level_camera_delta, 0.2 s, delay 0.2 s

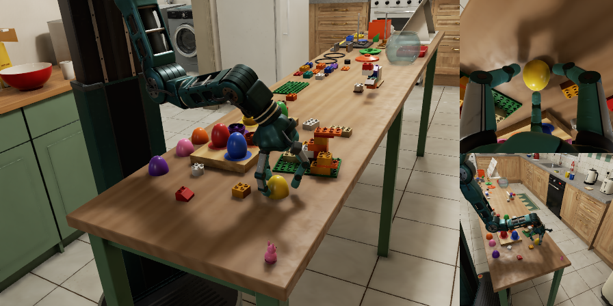R 71 459 828, 0 100 0, -99 0 14, 64, tips 0 -40 152, 35 20 152, -36 21 152. Base. Camera 487, -3 41 91, 100 8 0

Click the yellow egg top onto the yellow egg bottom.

R500509500500500500486t500508500i493496500m506497500 B500500500
